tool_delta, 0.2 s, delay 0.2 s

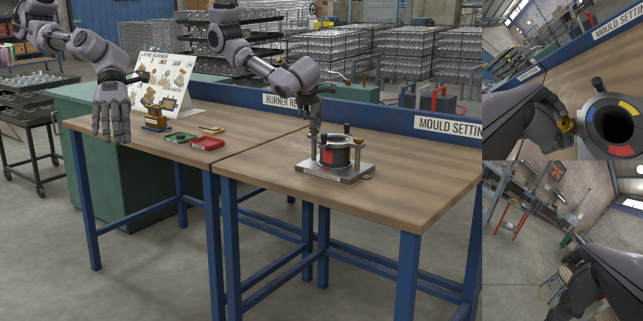R -276 310 1050, 5 95 -29, 21 -30 -93, 96, tips 15 -12 123, 26 105 124, 5 106 125, -16 106 122, -40 102 103. L 214 428 1478, 0 100 0, -28 0 -96, 29, tips 15 -24 124, 22 -68 126, 5 -69 125, -11 -40 66, -27 -38 59. Base. Camera 552, -1 33 94, 100 4 0

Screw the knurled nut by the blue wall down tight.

R500500500 L499499500500500536487t501489498i499509498m500506499r500500500 B500500500
